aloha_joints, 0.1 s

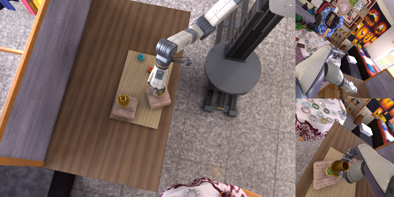R joints 26 28 29 88 26 -90 -21, 550 -544 193, 0 0 -100, 99 -12 0, 21, tips 14 28 124, 23 64 125, 6 65 125, -10 40 60, -21 40 55. L joints 52 13 -18 117 38 -74 92, 586 18 552, 25 -95 -20, -97 -26 -2, 96, tips 15 12 123, 21 -106 124, 4 -106 125, -13 -107 122, -28 -104 102. Torso joints 843. Camera 947 -542 1409, -26 -4 -96, -20 98 2
[0.902, 0.231, -0.315, 2.042, 0.669, -1.300, 1.598, 1.00, 0.015, 0.012, 0.123, 0.021, -0.106, 0.124, 0.004, -0.106, 0.125, -0.013, -0.107, 0.122, -0.028, -0.104, 0.102, 0.455, 0.489, 0.515, 1.535, 0.451, -1.574, -0.370, 0.22, 0.014, 0.028, 0.124, 0.023, 0.064, 0.125, 0.006, 0.065, 0.125, -0.010, 0.040, 0.060, -0.021, 0.040, 0.055, 0.843]

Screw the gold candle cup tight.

[0.900, 0.231, -0.316, 2.041, 0.669, -1.298, 1.597, 1.00, 0.015, 0.012, 0.123, 0.021, -0.106, 0.124, 0.004, -0.106, 0.125, -0.013, -0.107, 0.122, -0.028, -0.104, 0.102, 0.473, 0.375, 0.475, 1.625, 0.046, -1.574, 0.071, 0.07, 0.017, 0.048, 0.118, 0.022, 0.056, 0.123, 0.006, 0.055, 0.121, -0.010, 0.040, 0.059, -0.021, 0.040, 0.054, 0.843]
